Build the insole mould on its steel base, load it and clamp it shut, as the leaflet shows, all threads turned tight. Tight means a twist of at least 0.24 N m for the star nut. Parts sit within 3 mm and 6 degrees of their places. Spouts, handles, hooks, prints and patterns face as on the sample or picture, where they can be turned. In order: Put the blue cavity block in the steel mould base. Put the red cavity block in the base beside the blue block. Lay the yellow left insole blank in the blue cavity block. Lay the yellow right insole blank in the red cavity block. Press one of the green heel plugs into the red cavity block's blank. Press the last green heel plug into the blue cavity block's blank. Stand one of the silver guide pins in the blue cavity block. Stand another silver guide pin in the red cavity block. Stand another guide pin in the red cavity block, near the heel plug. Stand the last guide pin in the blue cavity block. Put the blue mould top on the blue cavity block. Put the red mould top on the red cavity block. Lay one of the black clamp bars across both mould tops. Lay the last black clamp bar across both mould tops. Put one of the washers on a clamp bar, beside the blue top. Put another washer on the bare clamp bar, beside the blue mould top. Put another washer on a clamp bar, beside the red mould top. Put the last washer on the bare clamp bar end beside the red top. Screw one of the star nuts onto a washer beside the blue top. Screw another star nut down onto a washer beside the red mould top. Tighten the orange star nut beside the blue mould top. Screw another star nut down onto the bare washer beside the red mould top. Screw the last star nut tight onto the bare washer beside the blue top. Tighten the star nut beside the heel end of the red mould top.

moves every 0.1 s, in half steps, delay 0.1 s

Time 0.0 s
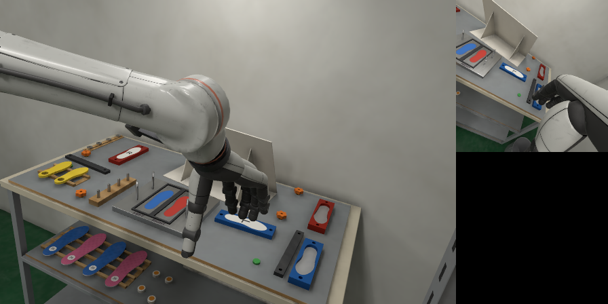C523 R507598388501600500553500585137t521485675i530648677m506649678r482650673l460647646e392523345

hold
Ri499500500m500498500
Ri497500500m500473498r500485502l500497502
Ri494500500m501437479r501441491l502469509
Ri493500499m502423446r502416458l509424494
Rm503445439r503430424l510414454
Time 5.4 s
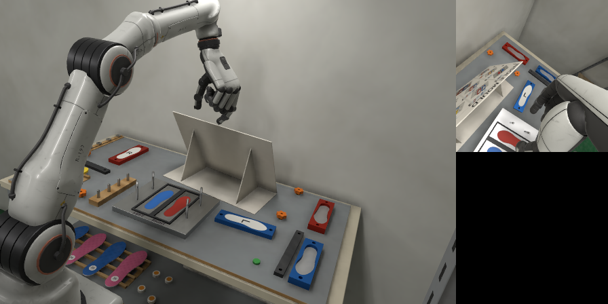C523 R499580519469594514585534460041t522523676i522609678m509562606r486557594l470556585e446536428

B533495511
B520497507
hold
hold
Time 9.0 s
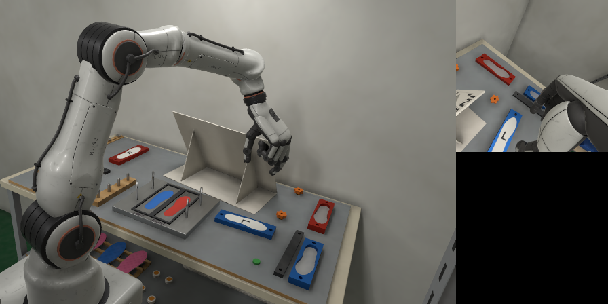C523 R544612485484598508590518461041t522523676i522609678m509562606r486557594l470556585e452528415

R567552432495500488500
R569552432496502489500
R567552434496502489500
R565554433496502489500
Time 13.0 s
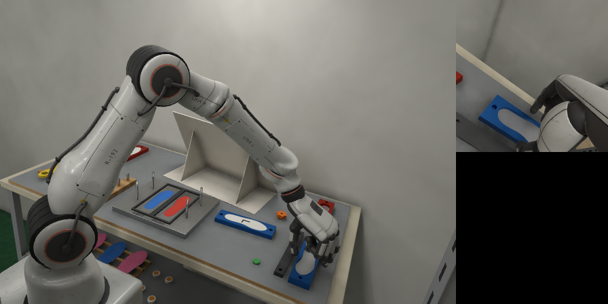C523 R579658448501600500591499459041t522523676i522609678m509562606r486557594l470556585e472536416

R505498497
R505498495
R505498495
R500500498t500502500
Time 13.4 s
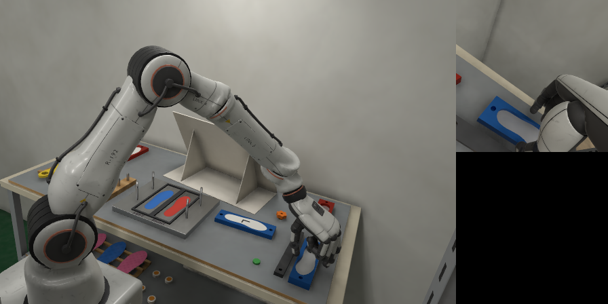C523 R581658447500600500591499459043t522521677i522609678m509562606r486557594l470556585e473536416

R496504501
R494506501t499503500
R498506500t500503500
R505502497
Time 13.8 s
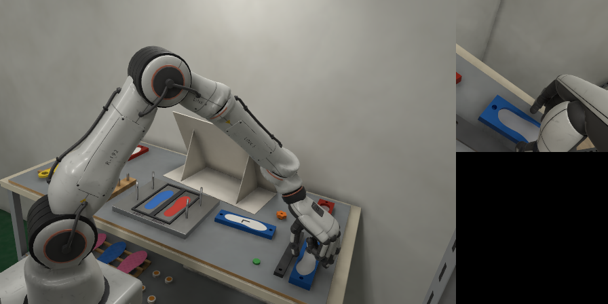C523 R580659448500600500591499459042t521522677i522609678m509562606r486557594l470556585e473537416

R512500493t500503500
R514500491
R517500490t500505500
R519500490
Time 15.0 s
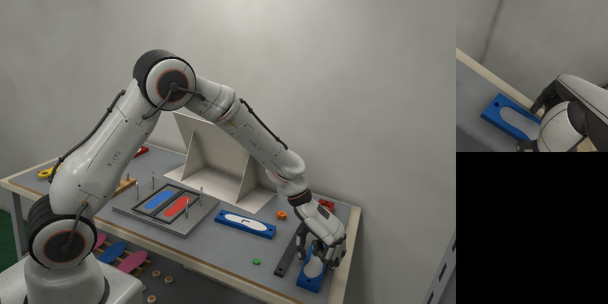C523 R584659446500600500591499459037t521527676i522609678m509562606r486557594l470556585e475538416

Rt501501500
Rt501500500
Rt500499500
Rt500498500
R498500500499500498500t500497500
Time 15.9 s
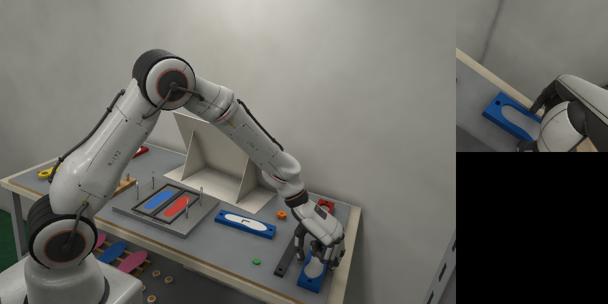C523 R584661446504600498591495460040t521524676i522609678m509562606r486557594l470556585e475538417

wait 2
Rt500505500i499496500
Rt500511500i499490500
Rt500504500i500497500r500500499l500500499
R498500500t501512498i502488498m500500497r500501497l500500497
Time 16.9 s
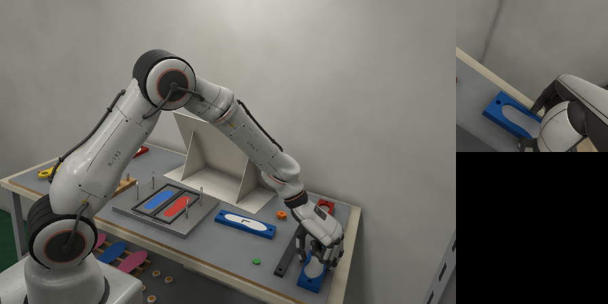C523 R584661446504600498591495460030t521531676i521604678m509561601r486557590l470556581e475538417

R499498498i506462489r500500496l501501497
Rm500500496r500501496l500501497
Rm500500496r499501496l500501497
R498488500
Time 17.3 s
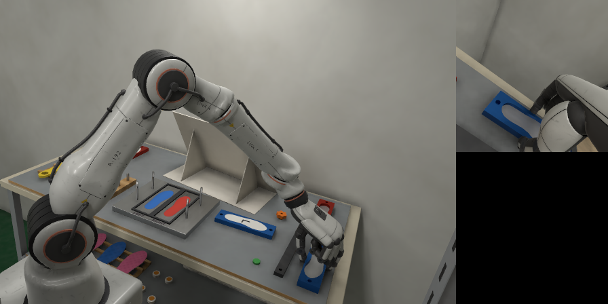C523 R584661446504600498591496460030t521531676i521604678m509561594r486558584l470558576e475538417

R496462501500498500500m500501496r499501496l500501497
R493432504500490498500
R485408513500478498500
R475412519500470500500m500502498r500502499l500501499
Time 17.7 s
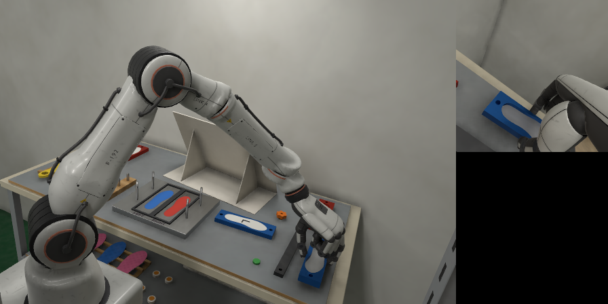C523 R583652447505600498593495464031t521531676i521603678m509562590r486558581l469559573e468533413

R469426526500464500500
R464448529500462500500
R460460532502462500500r500502499
R457466533501462502500
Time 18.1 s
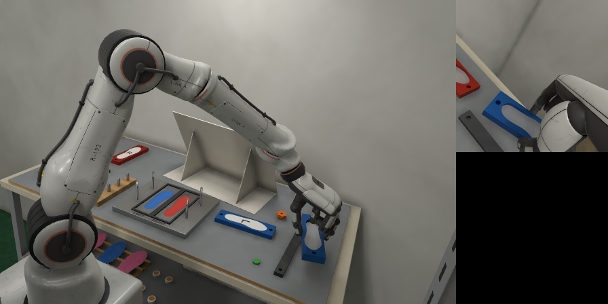C523 R576639453505600499599495490032t521531676i521603678m509564589r486560580l469560573e458528408

R456472537502462500500
R454478538502462500500
R452484538502462500500
R454488538502462500500
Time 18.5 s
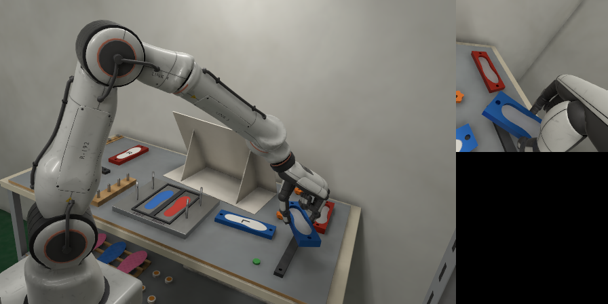C523 R567634461505600500598495519032t521531676i521603678m509564589r486561579l469560572e451526404

R452492538501462502500
R452494538501462502500
R452494538501462502500
R452496538502464500500
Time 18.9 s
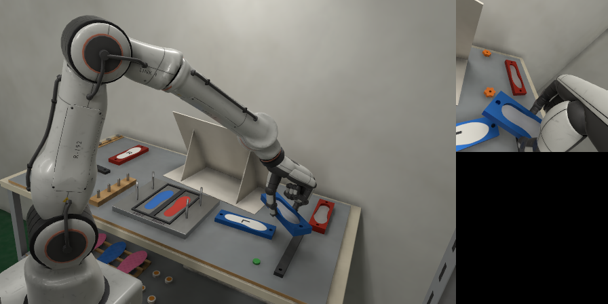C523 R557633470504600501589496546032t521531676i521603678m509564589r486561579l469560572e447525403

R450496538502464500500
R451496536501462502500
R449496535503462503500
R449494535503462503500
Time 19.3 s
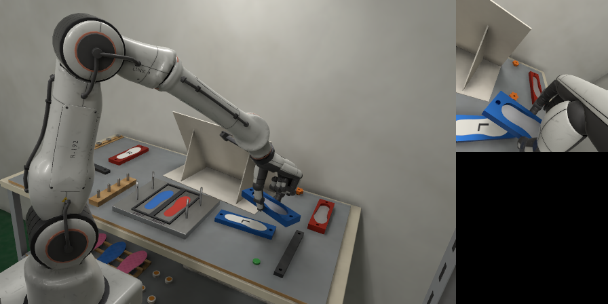C523 R547633478504600501573496569032t521531676i521603678m509564589r486561579l469560572e445524402

R447496535501462502500
R447496533501462502500
R446496530501462502500
R444494528501462502500
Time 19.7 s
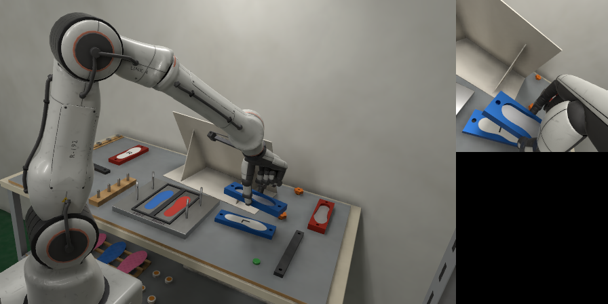C523 R535634485503600502550496586032t521531676i521603678m509564589r486561579l469560572e444524402

R444496528501462504500
R444496528501462504500
R445496526501464502500
R443496524501462502500
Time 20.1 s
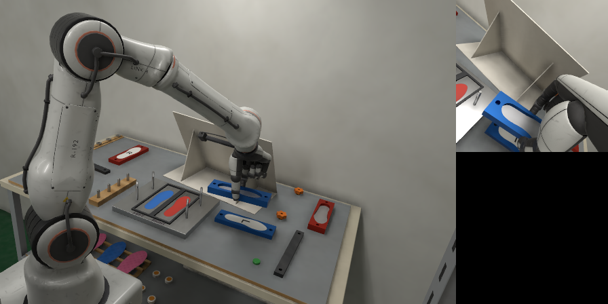C523 R524633492502600503524497597032t521531676i521603678m509564589r486561579l469560572e444524403

R442496521501462504500
R442496521501462504500
R442498521501462502500
R440498519501462502500
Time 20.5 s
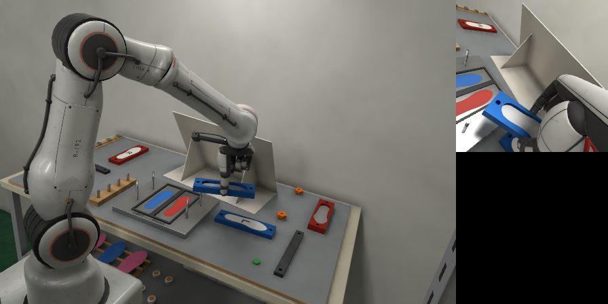C523 R511633497501600503496497600032t521531676i521603678m509564589r486561579l469560572e445525405

R441496517499464504500
R441496517499464504500
R441496517499462504500
R439498514501462504500
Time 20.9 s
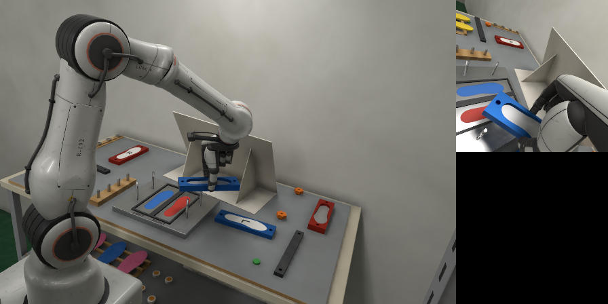C523 R497633502500600503465497594032t521531676i521603678m509564589r486561579l469560572e446525407

R440498512501462502500
R438498510500462502500
R438500512499462504500
R440504512499462504500
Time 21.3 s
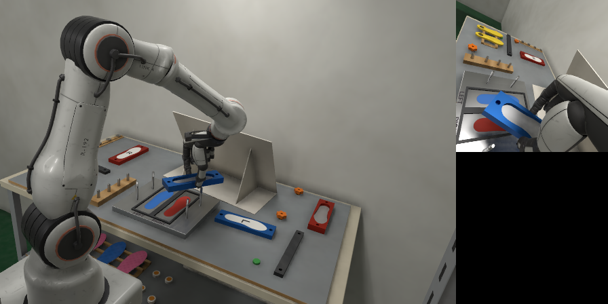C523 R486634504499600503443497582032t521531676i521603678m509564589r486561579l469560572e447526411

R441506513500464502500
R440510511500462502500
R442516511500462502500
R442526511500464502500
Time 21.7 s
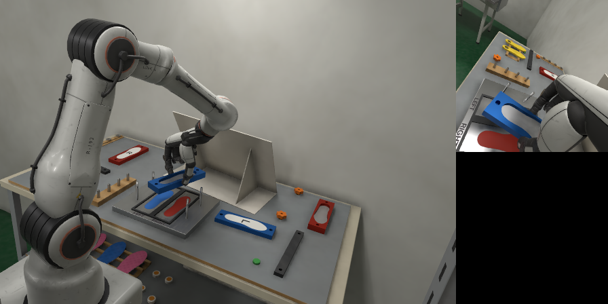C523 R473636507499600502422498562032t521531676i521603678m509564589r486561579l469560572e448528417

R442546511500466502500
R451558509500472502500
R470560503500482502500
R488546499
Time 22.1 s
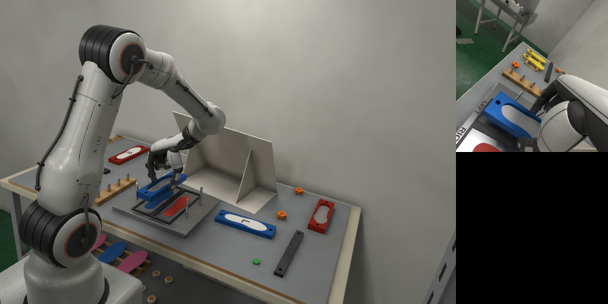C523 R462649510498600500409498541032t521531676i521603678m509564589r486561579l469560572e451531426

R497522497501498502500
hold
hold
hold
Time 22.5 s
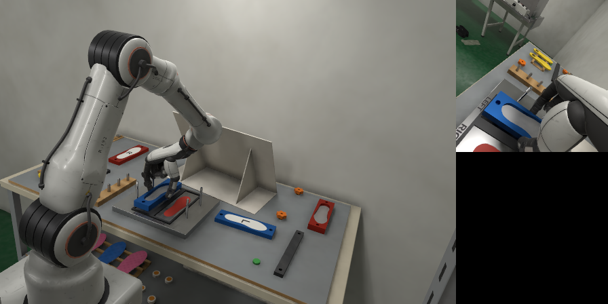C523 R461653510497600501409497540032t521531676i521603678m509564589r486561579l469560572e452532428

hold
hold
R501496496
R503496497
hold
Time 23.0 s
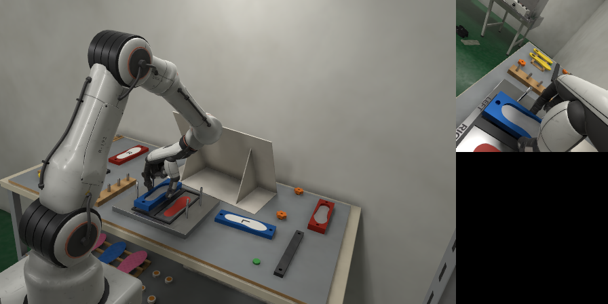C523 R461653510497600501409497541032t521531676i521603678m509564589r486561579l469560572e452532428

R500494498
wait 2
R498498500
R498502501500498498500
R498504501
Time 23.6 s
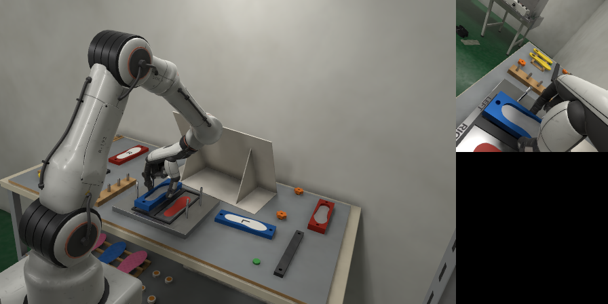C523 R461653510497600501409497540032t521531676i521603678m509564589r486561579l469560572e452533428

R500504500
R500502498502500499500
R500502498
R500502498
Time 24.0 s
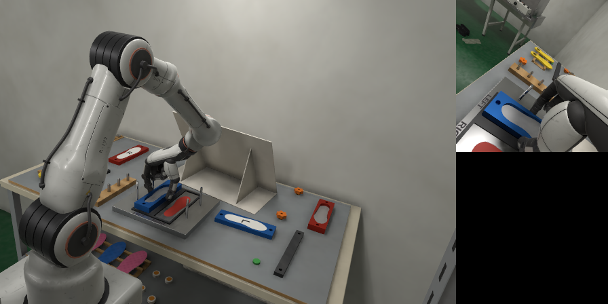C523 R461655511498600502408498540032t521531676i521603678m509564589r486561579l469560572e452533429

R500504498
hold
hold
R499500498t502524495i503477495
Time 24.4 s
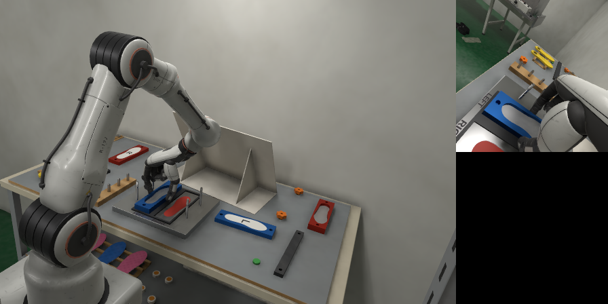C523 R461656511499600502408498540032t521531676i521603678m509564589r486561579l469560572e452533429

Rt500504499i500496499
Rt500499500i500501500
Rt500499500i500501500
Rt500498500i500501500
R501496496t500497500i500502500
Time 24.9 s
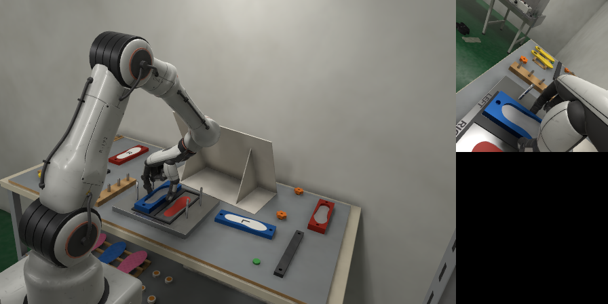C523 R461656511499600502408498540035t521529676i521606678m509564589r486561579l469560572e452533429

R501484496t500492500i500505500m500499505r500498503l501498503
R502466499500502502500i500506500m500499508r500499505l500498504
R509442496500508502500t500496500i500503500m500499508r500496506l501497508
R521426490500514500500t500500501i500499500m500500509r500498508l500499505
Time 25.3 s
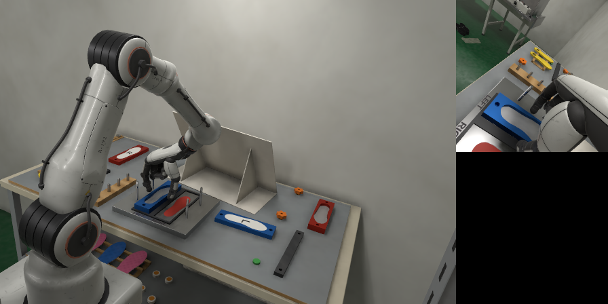C523 R461651511498600501409497541044t521522676i521612678m509563595r486560583l469558576e451531426

R539426484498524500500t500501500m500499508r500500506l501500504
R550442481498534501500t500501500m500499506r500501505l501500502
R556460480497538503500m500499503r500500503l501500502
R556472478497538503500m500500502l500500502
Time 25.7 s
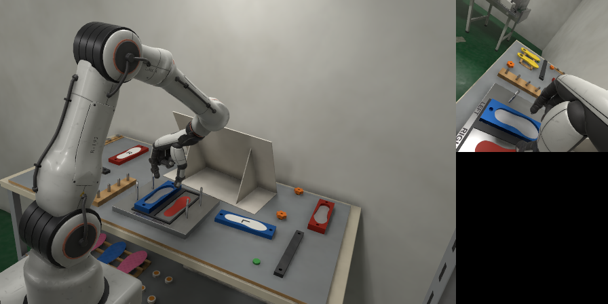C523 R472636507497600501421497562041t521523677i521610678m509562604r486558591l470556582e448527416

R556482478498536501500r500499502l500500502
R558486479498536500500
R558490479498536501500l501499501
R558494479498536501500l501499501
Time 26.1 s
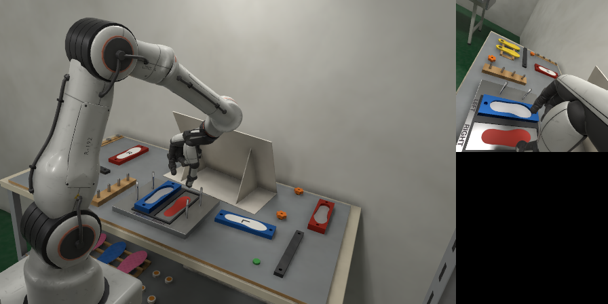C523 R482633503495600501438497579041t521523677i521610678m509562606r486557593l469556584e448526411

R558496479498538500500
R558496479498538500500
R558498479498536501500
R560500479500536502500
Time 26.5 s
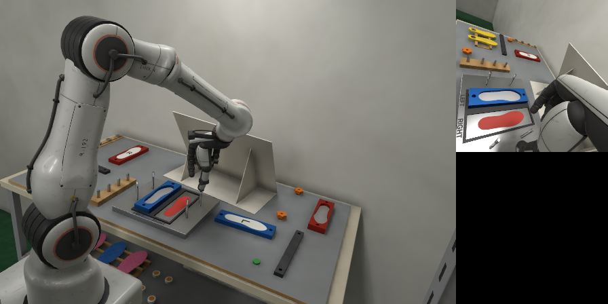C523 R495633498493600501464497593041t521523677i521610678m509562606r486557593l470556584e448525407

R560500481500536500500
R559498483498536500500
R561498486500538500500
R560498488500538500500
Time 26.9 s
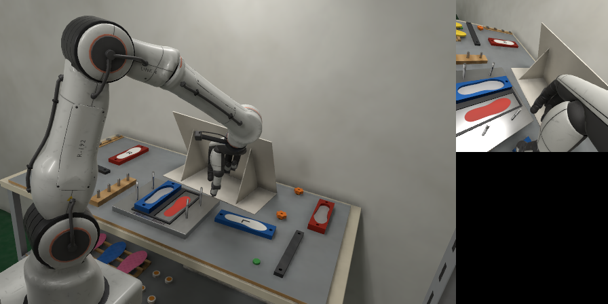C523 R508633495491600502491497600041t521523677i521610678m509562606r486557593l470556584e448525406

R560498489500536500500
R561498492500536500500
R561500494500536500500
R561500496500538500500
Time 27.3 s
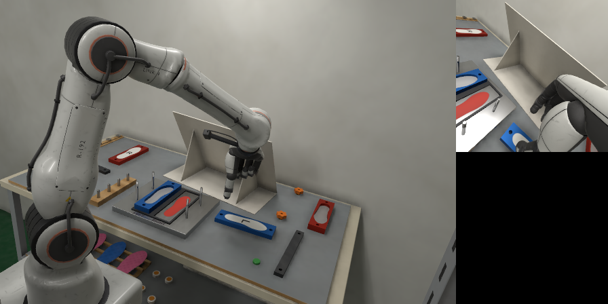C523 R522633492490599505519497598041t521523677i521610678m509562606r486557593l470556584e450526405

R561498496500538500500
R560498498502536500500
R559498502502536499500
R561500504500538498500
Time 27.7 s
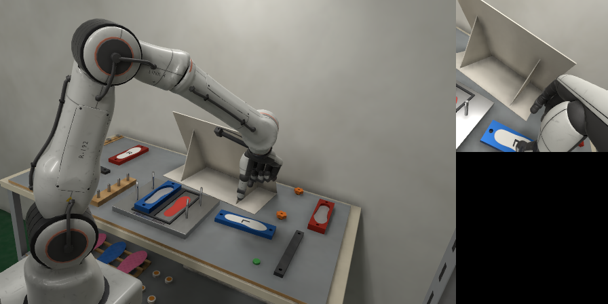C523 R535633492489599509545497589041t521523677i521610678m509562606r486557593l470556584e453526406

R560498506500538500500
R560498506502536500500
R560498508502536499500
R559500512500536498500
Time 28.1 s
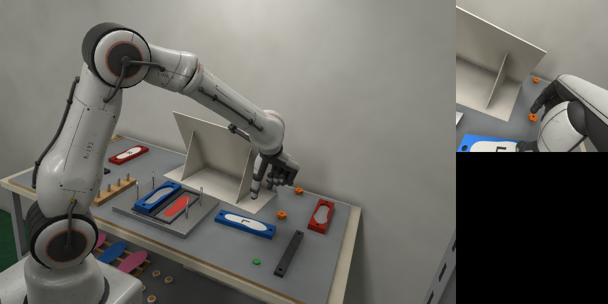C523 R549633493490599512568498573041t521523677i521610678m509562606r486557593l470556584e457528409

R558498514500538498500
R558498516502538499500
R557498518502536499500
R555500519502536499500
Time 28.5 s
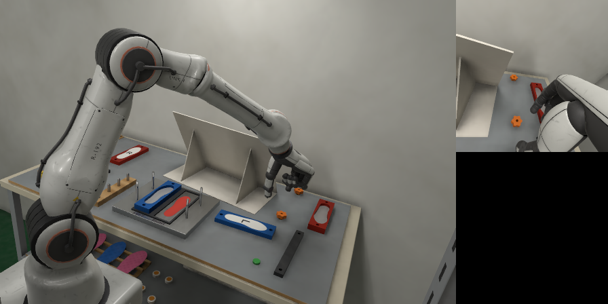C523 R562633496493598516586498551041t521523677i521610678m509562606r486557593l470556584e462531413

R555500521503538497500
R554498523501538496500
R554498525500536498500
R554500523502536499500
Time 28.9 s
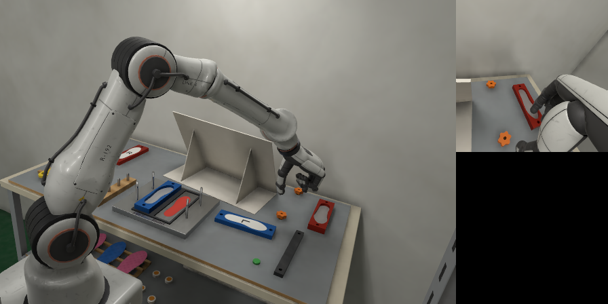C523 R575633500498598519597498524041t521523677i521610678m509562606r486557593l470556584e468535420

R554502523503536497500
R550504524501536496500
R531502516500524498500
hold
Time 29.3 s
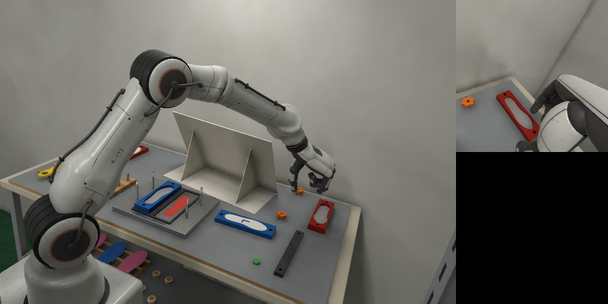C523 R587634505503598521600497498041t521523677i521610678m509562606r486557593l470556584e474541427

hold
hold
hold
hold
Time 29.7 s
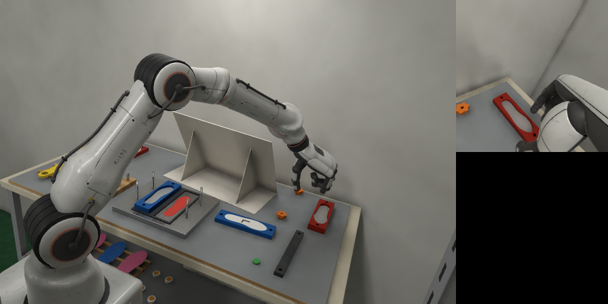C523 R587633505504598521600497497041t521523677i521610678m509562606r486557593l470556584e474541427

R496500501
hold
hold
hold
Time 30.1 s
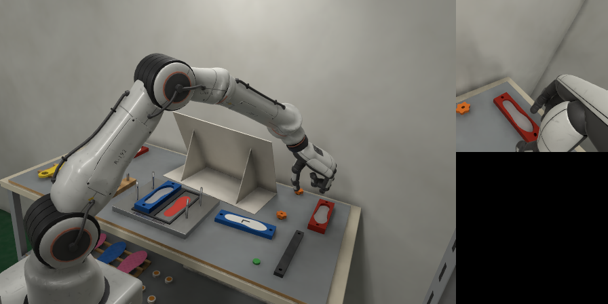C523 R587634505504598521600497497041t521523677i521610678m509562606r486557593l470556584e474541427

R520504509500514500500
R543510518502530499500
R552520523502538499500
R554526523502538499500
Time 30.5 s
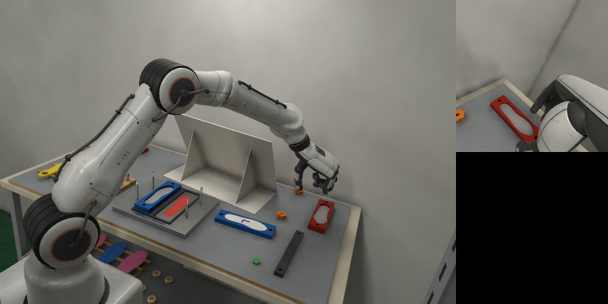C523 R593635508507597521599497483042t521523677i521610678m509562606r486557593l470556584e479548433

R554546523502536499500
R549566520503532497500
R530570511501520496500
R511558505500510498500
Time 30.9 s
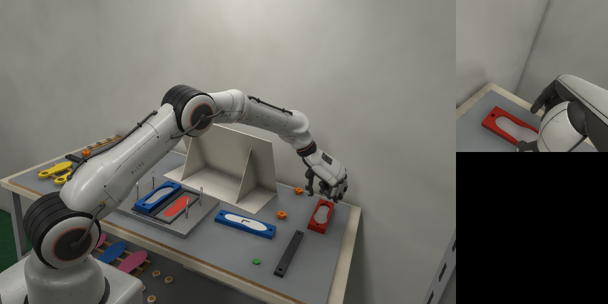C523 R604647512512597521591497459042t521523677i521610678m509562606r486557593l470556584e488564443

R502528500
R498508500500500498500
hold
hold
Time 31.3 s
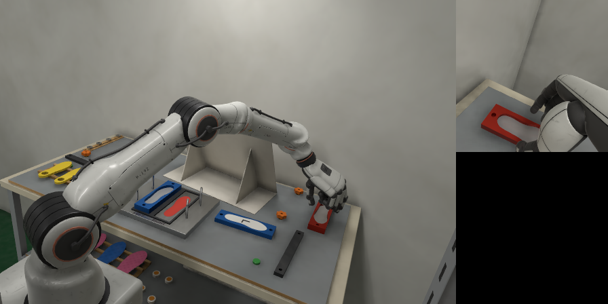C523 R605653512513597520590497457042t521523677i521610678m509562606r486557593l470556584e489566444

R498500500
R499504498498498500500
R499508498
R499508498
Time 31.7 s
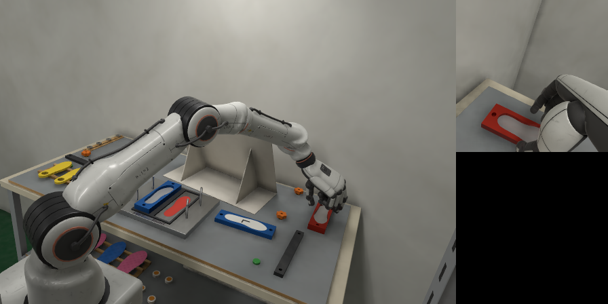C523 R605654512513597520591496458042t521523677i521610678m509562606r486557593l470556584e489567444

R499508498
R498510500
R498510500
R498508500
